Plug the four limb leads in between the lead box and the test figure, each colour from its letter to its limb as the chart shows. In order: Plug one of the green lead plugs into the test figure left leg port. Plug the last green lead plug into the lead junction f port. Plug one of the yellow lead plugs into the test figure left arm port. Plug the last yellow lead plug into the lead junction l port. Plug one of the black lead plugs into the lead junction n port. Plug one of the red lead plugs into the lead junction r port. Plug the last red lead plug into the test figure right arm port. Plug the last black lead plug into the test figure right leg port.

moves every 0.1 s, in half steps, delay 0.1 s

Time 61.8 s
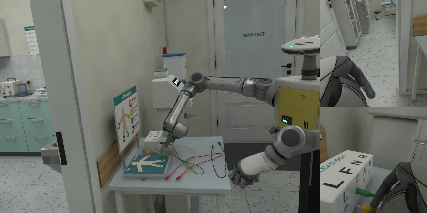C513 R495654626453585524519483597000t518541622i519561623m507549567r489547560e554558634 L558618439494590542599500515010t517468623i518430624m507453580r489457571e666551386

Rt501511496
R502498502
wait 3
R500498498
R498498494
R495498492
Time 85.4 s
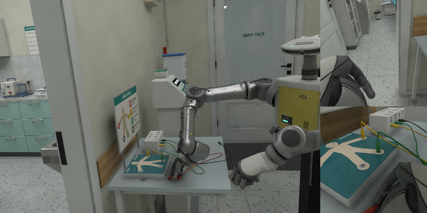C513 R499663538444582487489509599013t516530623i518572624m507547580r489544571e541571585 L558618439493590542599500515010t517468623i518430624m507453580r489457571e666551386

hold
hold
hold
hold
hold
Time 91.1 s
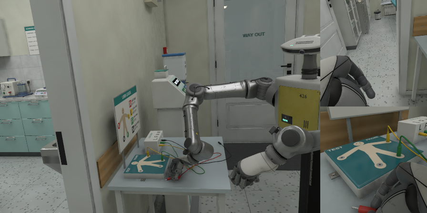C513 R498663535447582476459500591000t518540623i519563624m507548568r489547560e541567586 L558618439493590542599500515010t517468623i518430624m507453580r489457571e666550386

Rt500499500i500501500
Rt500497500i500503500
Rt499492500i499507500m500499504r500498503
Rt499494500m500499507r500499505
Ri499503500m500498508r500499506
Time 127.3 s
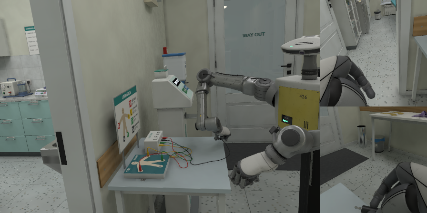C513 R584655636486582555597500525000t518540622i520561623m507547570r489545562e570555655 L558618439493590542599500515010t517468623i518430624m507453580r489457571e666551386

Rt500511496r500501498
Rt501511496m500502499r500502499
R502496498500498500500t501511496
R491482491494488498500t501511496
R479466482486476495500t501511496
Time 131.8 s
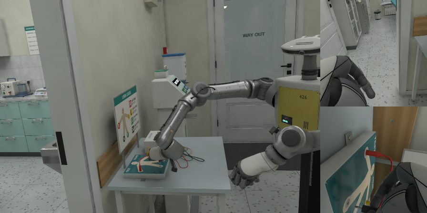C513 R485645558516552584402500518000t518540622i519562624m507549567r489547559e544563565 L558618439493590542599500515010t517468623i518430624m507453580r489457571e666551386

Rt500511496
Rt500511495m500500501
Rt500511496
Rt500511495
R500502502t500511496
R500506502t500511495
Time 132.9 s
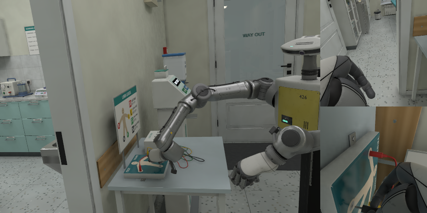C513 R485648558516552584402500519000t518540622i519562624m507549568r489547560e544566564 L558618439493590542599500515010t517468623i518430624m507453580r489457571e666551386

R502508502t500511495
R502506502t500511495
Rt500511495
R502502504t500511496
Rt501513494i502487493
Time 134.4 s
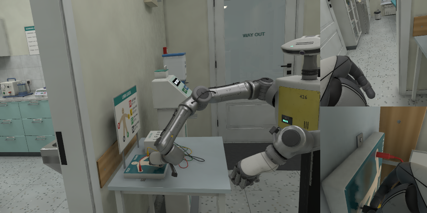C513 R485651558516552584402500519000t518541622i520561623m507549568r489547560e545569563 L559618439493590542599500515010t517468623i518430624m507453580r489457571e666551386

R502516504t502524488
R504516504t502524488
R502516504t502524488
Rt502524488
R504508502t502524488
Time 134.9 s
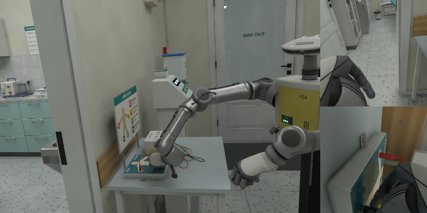C513 R485653558516552584402500519000t518540622i519561623m507549568r489547560e545570563 L559618439493590542599500515010t517468623i518430624m507453580r489457571e666551386

Rt502524488
Rt502524488
R502506502t501514494i502488494
R502502502t500501500i500499500
R502498502t500499500i500501500
R502498504
R502496504t500499500i500501500
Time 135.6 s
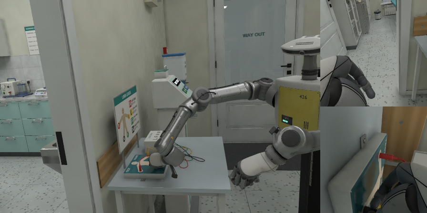C513 R485653558516552584402500518000t518539622i519562623m507549568r489547560e545569563 L558618439494590542599500515010t517468623i518430624m507453580r489457571e666551386

Rt500499500i500501500
R499492492t500497500i500503500
R492480471498500502500t499493500i499507500m500499503r500499503
R490462449494500502500t499497500i499503500m500499505r500498505
R493438436488500503500t499496500i499505500m500498508r500497507
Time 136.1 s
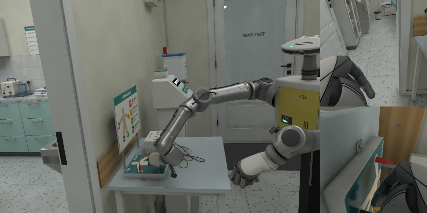C513 R483649552516553583402500519008t517534622i519567623m507548571r489546563e546569559 L558618439493590542599500515010t517468623i518430624m507453580r489457571e666551386

R503416438482500503500t499494500i499506500m500499508r500498507
R514396449474500504500t499491500i499509500
R525394462470500504500t498489500i498510500m500500504r500500503
R528400476472500504500t498489501i499511501r500500502
R527414488476500504500
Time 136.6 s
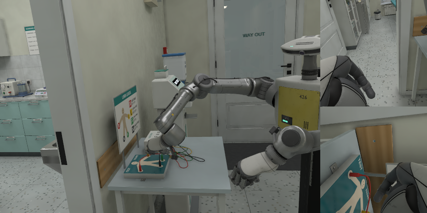C513 R487625538512570570402500518025t515522622i517580624m507547580r489544570e547548564 L559618439493590542599500515010t517468623i518430624m507453580r489457571e666551386

R526430494478500504500
R520452499484502501500
R510476501492502501500
hold
hold
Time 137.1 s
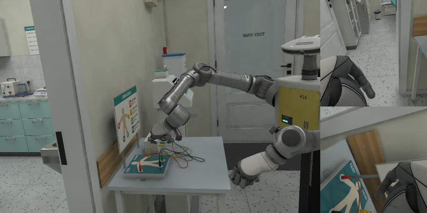C513 R491615537511578562402499518031t514518623i517584624m507547580r489544571e548538571 L558618439493590542599500515010t517468623i518430624m507453580r489457571e666551386

hold
R502498504
hold
hold
hold
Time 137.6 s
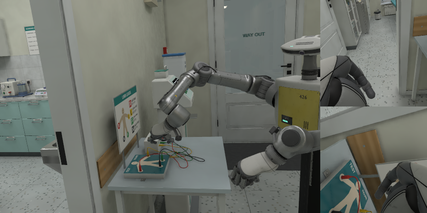C513 R491615537511578562402500518031t514518623i517584624m507547580r489544571e548538571 L558618439493590542599500515010t517468623i518430624m507453580r489457571e666551386

hold
hold
hold
hold
hold
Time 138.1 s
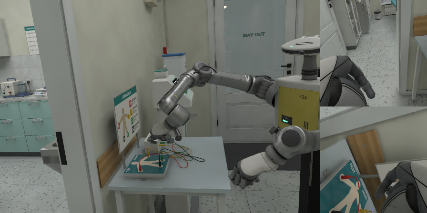C513 R490615537511578562402500518031t514518623i517584624m507547580r489544571e548538571 L558618439493590542599500515010t517468623i518430624m507453580r489457571e666551386

done
